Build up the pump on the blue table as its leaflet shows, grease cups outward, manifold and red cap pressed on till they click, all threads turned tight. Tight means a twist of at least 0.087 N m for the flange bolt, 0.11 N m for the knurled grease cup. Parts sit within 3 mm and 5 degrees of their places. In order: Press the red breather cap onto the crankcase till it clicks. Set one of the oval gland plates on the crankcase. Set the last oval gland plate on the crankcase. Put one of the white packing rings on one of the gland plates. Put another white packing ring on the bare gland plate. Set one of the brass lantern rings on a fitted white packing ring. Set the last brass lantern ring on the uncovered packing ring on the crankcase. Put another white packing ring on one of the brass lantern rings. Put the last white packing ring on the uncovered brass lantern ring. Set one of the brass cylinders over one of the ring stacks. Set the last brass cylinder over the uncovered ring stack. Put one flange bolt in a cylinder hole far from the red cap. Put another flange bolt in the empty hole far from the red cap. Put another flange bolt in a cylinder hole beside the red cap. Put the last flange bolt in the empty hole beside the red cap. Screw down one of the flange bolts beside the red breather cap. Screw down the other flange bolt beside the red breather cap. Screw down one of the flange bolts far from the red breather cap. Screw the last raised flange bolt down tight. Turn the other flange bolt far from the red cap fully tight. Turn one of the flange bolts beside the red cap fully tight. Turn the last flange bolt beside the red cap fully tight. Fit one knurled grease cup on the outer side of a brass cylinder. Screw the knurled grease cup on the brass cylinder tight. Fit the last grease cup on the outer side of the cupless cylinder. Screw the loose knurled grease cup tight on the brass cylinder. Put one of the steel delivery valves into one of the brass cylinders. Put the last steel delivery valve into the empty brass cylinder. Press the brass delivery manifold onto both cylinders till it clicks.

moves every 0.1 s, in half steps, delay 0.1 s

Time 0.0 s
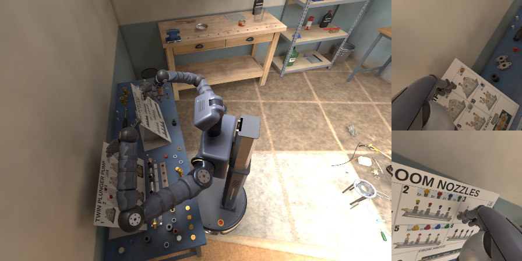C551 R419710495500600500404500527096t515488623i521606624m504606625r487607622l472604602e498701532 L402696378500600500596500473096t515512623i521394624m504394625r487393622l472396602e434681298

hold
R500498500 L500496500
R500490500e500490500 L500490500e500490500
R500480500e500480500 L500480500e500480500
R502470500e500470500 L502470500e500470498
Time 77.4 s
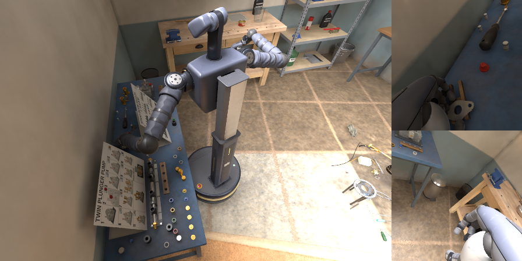C551 R573704613501600500414500551018t515524624i515570625m506543574r490541566l479539559e636671537 L369762436504599512589502455022t516479606i516427608m506456574r490460566l478461559e439672374

L500500500
hold
Lt501496500i501505500
Lt501495500
Li501505500
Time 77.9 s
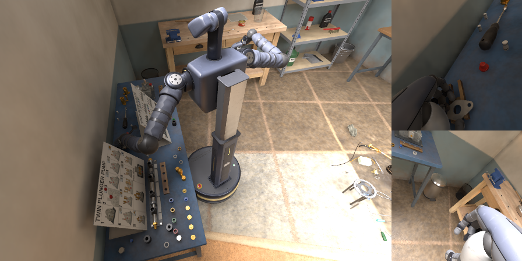C551 R573704613501600500414500551018t515524624i515570625m506543574r490541566l479539559e636671537 L369763436504599512589502455018t517477607i517431608m506456574r490460566l478461559e439672374

Lt500501500i500501500
Lt500499499i500503499m500500499r500500499l501500499
Lt500497498i501505497m500500497r500500497l501500497
Li501504498
Lt500495498i501506498m500500497r500500497
Lm500500497r500500497l501500498
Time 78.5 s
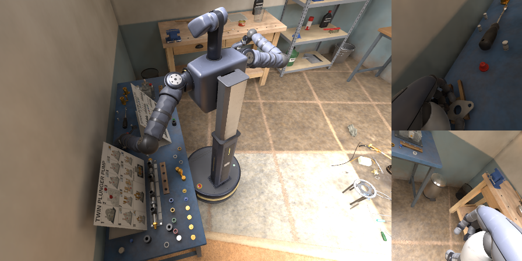C551 R573704613501600500414500551018t515524624i515570625m506543574r490541566l479539559e636671537 L369762436504599512589502455018t517476607i517431608m506456571r490460563l479461557e439672374

Lm500500497l501499498
Lm500500497r500500497l500500498
L500496500m500500497r500500497l500500498
L500482500
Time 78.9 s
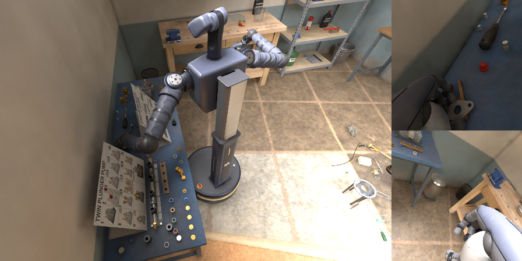C551 R573704613501600500414500551018t515524624i515570625m506543574r490541566l479539559e636671537 L369762436504599512589502455018t517476607i517431608m506456567r490460560l479460554e439672374

L500468500m500500497r500499498l500499498
L500464500
L502470500
L500484500m500499498r499499499l500499499
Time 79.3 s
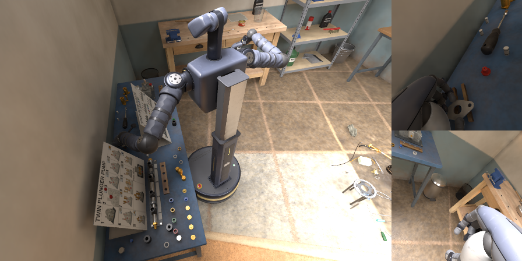C551 R573704613501600500414500551018t515524624i515570625m506543574r490541566l479539559e636671537 L369756436503599512589503455018t517476607i517431608m506456564r490459558l479459552e440668372

hold
hold
L500500500r500499499
L500496500
